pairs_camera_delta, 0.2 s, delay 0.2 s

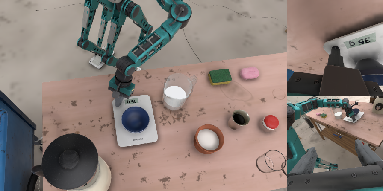R -460 -516 1002, 76 61 25, -53 79 -30, 94. L -110 32 1120, -21 69 69, 88 44 -17, 0. Camera 1065, 4 -43 -90

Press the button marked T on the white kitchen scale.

R: position x=+0 y=+1 z=+0 rotation rx=+0.1 ry=+0.0 rz=+0.0 | L: position x=+0 y=+0 z=+1
